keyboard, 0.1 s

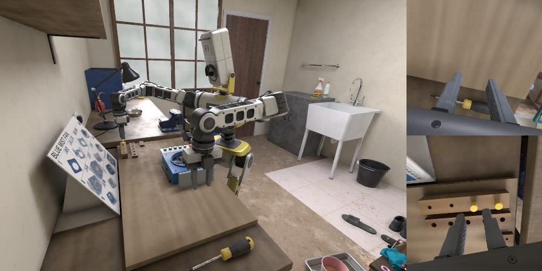R -438 405 997, 1 100 0, -53 0 85, 25. L 5 363 515, 0 100 0, 91 1 41, 37. Base. Camera 514, 1 36 93, 100 -3 0

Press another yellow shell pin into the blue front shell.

R> f1
